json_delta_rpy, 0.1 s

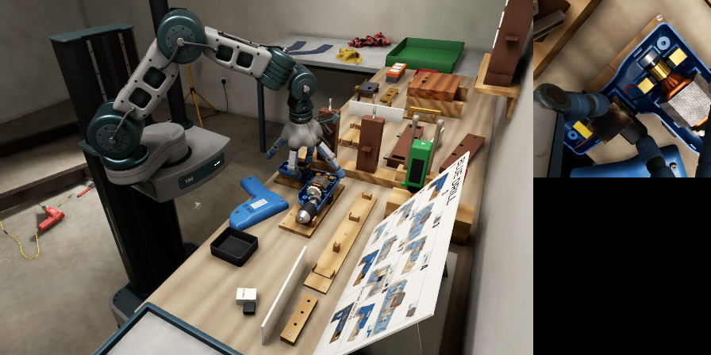R 410 211 77, -1 13 -99, 13 -98 -13, 46, tips 0 -31 157, 114 0 146, 0 34 157, -114 0 147. Base. Camera 884 -537 624, -53 65 -55, 79 62 -3

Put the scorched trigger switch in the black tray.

{"arm": {"position": {"x": 0.2, "y": -0.3, "z": 9.4}, "grip": 0.20, "index": {"index_x": -2.1, "index_y": 0.0, "index_z": 1.4}, "ring": {"ring_x": 1.5, "ring_y": 0.0, "ring_z": 1.0}}}
